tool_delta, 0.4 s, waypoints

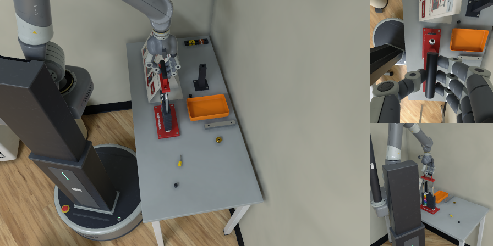R -64 851 816, 1 100 0, 98 -1 18, 13, tips 0 -19 175, 30 17 178, 0 16 178, -30 16 178. Base. Camera 1981, 2 84 55, 100 -3 0

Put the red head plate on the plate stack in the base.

R499500602498501499487t500527487i500484494m500484494r500484493 B500500500
